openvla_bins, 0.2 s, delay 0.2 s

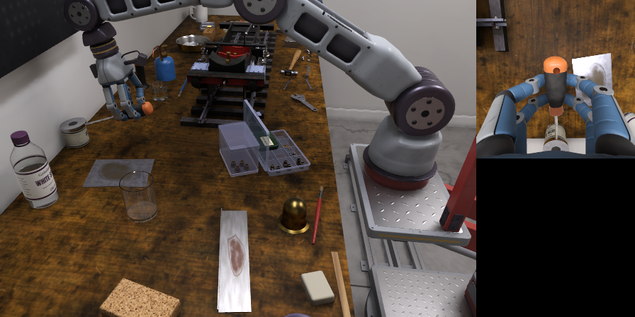R -267 -119 942, 24 81 53, -11 56 -82, 25, tips 19 -21 145, 18 20 145, -18 18 145, -18 -18 146. Camera 550, 0 -82 -57

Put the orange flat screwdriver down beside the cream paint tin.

127 128 128 128 128 127 20 128 128 128 128 128 128 128 128 128 128 128 128
